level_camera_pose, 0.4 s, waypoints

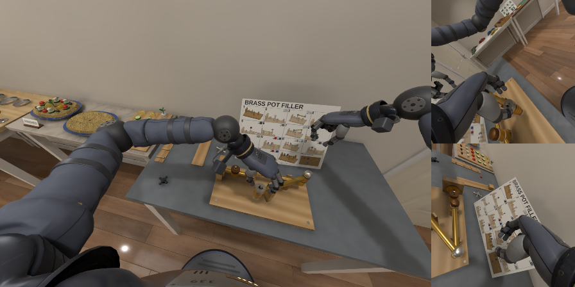R 375 368 356, 0 100 0, -59 0 81, 22, tips 15 29 124, 23 66 126, 7 65 125, -10 40 66, -22 39 60. L 145 423 210, 16 99 -7, -90 17 39, 41, tips 15 -19 124, 24 -75 125, 7 -75 126, -10 -40 66, -22 -39 59. Base. Camera 610, 0 73 68, 100 0 0
R594592339500600500441500581022t500500500i500500500m500500500r500500500l500500500 L536606303516599493410517539041t500500500i500500500m500500500r500500500l500500500 B500500500

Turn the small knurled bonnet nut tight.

L535605300528595487407530520041i499501499m500499499
